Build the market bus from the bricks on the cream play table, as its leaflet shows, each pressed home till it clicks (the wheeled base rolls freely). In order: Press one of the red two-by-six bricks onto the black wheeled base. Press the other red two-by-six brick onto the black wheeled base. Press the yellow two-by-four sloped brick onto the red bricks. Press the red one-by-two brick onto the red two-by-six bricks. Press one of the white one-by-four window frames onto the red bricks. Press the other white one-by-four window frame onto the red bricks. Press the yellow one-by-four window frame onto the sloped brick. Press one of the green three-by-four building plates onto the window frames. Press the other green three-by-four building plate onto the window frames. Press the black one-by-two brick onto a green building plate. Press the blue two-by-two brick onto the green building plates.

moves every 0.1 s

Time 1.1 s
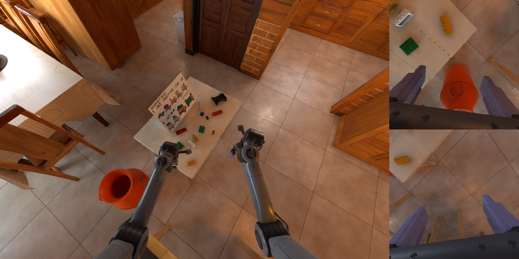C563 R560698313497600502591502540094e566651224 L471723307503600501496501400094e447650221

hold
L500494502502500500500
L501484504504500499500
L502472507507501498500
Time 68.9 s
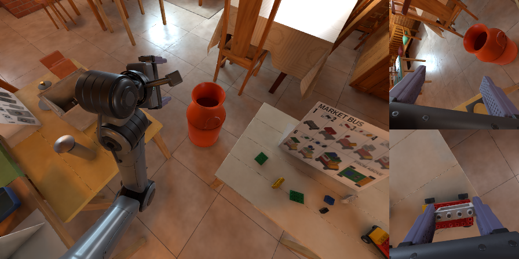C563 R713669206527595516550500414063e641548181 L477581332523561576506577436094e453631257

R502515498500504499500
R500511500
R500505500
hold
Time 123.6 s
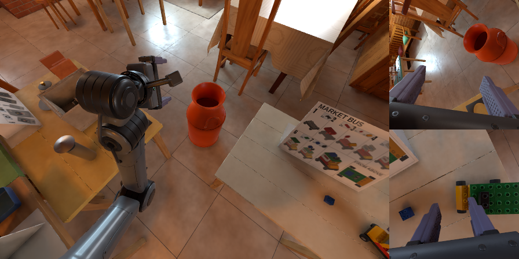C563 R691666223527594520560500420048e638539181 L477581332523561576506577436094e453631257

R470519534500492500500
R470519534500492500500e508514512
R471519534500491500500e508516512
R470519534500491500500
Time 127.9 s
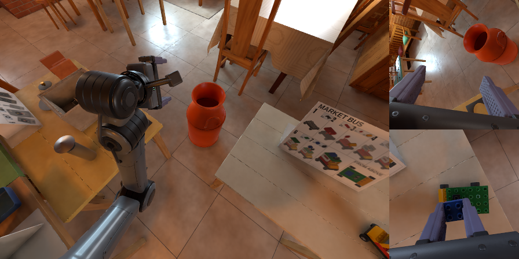C563 R700660210528594520557500418031e636536179 L477581332523561576506577436094e453631257

R522498474500508500500
R515517482500508500500
R507524492500505500500
R501520498499502499500
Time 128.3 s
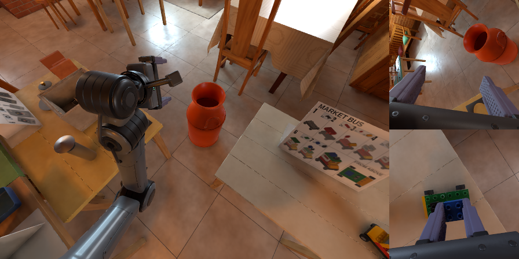C563 R706666204529594517550500413031e638541179 L477581332523561576506577436094e453631257

R500512500499501499500
R500506500
hold
hold
hold
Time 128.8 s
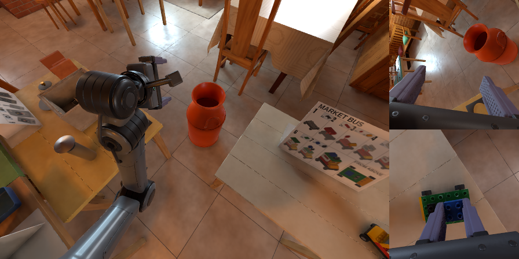C563 R706669204530594516549499413031e639543180 L477581332523561576506577436094e453631257

R500503501
R500507501500500501500
R500507500
R500505500
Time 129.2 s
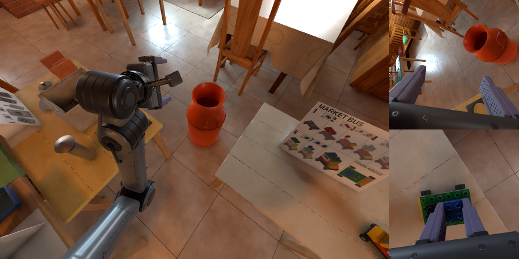C563 R706671204529594516549500413031e640545181 L477581332523561576506577436094e453631257

R501503500
R501502501
R500501500
R498502500
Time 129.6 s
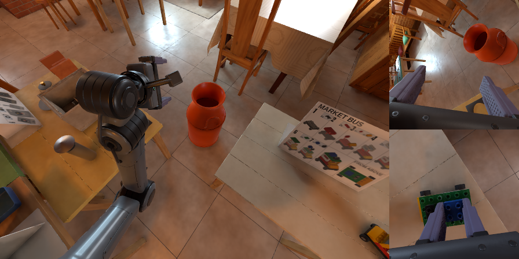C563 R706672204529594516549500413031e640546181 L477581332523561576506577436094e453631257

R498504500
R498505501
R497508501
R495509501
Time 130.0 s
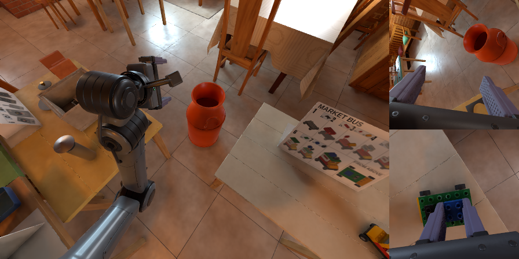C563 R706673204530594517549500413031e640546181 L477581332523561576506577436094e453631257

hold
R496507500
hold
hold
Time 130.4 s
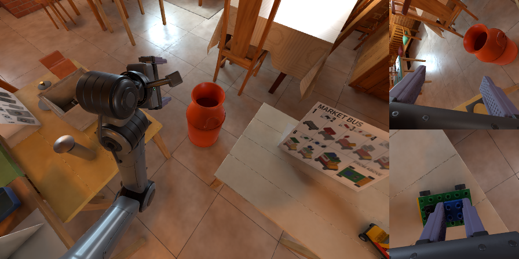C563 R706673204530594517549500413031e640546181 L477581332523561576506577436094e453631257

hold
R498504500500500501510
R500501499500500501508
R500500499
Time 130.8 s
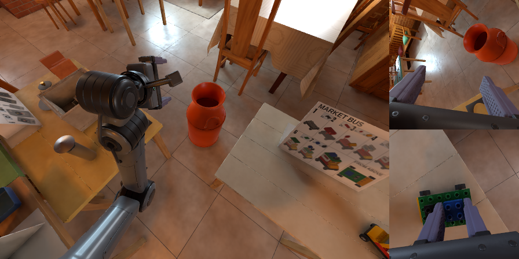C563 R706673204529594517549500413040e640546181 L477581332523561576506577436094e453631257

hold
hold
hold
R500500500
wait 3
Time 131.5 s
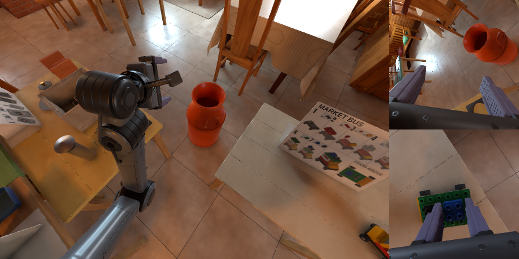C563 R706673204529594517549500413039e641546181 L477581332523561576506577436094e453631257

R500490500e496494494
R500480500500501499500
R499475499500506499500
R495475500500512500540
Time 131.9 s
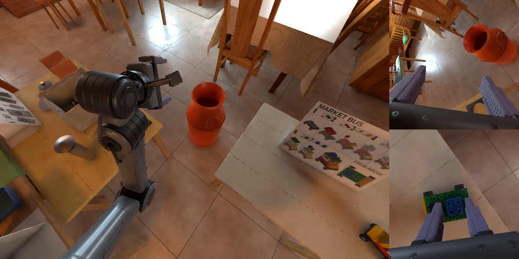C563 R705664204531594515543500410039e638541178 L477581332523561576506577436094e453631257

R483480501500514499540
R471487500500514499540
R463492500501515499540
R460495501501515499540e487488487
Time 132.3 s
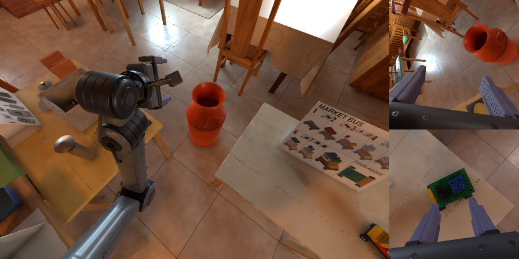C563 R692658204535593508521500402057e632532174 L477581332523561576506577436094e453631257

R461496501500514499540e489491489
R465497500500513500530
R473498501500511500500
R482498500500507500500
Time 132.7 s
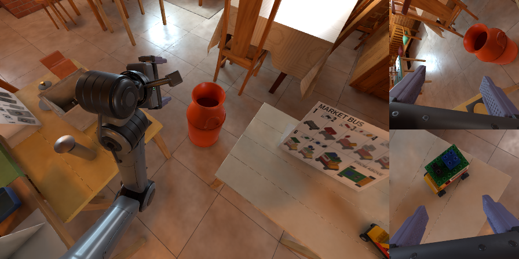C563 R678657204537593501503500400094e628529170 L477581332523561576506577436094e453631257

R491499500500503500500
hold
hold
hold
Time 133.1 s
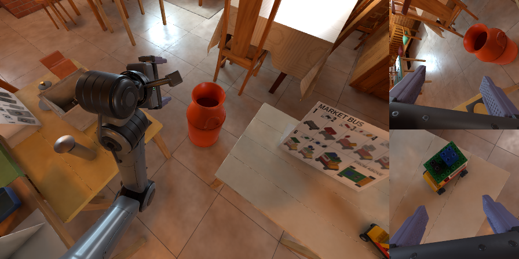C563 R676657204537593501502500400094e628528170 L477581332523561576506577436094e453631257

hold
hold
hold
hold
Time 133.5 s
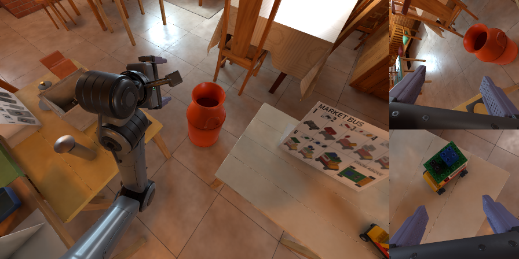C563 R677657204537593501502500400094e628528170 L477581332523561576506577436094e453631257

hold
hold
hold
hold
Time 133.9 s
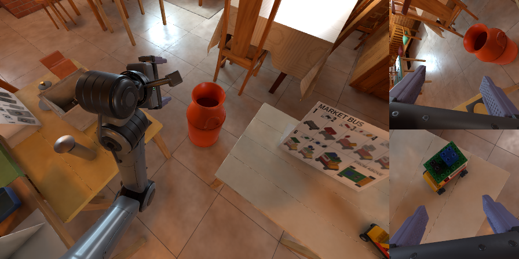C563 R677657204537593501502500400094e628528170 L477581332523561576506577436094e453631257

done
